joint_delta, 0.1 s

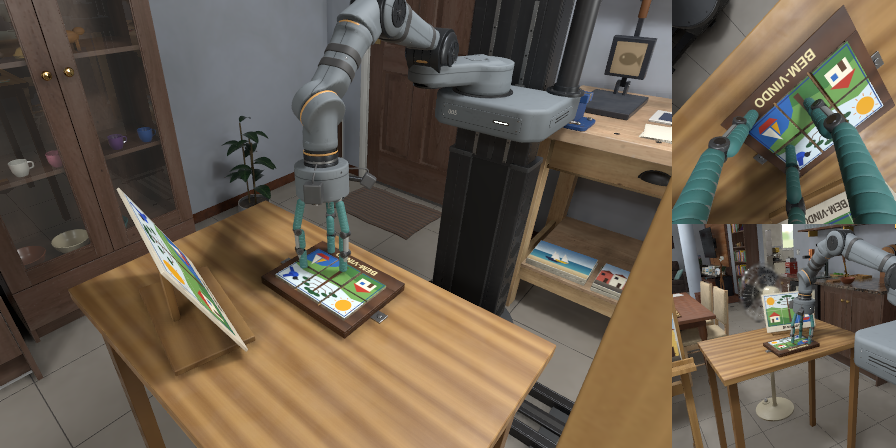R joints 32 -40 60 74 -5 48 -11, 667 9 36, 7 10 -99, -2 100 10, 77. Torso joints 817. Base. Camera 1178 520 555, -62 -59 -52, -68 73 -1

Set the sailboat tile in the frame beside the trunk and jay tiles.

R500500492503497506500500 B500500500
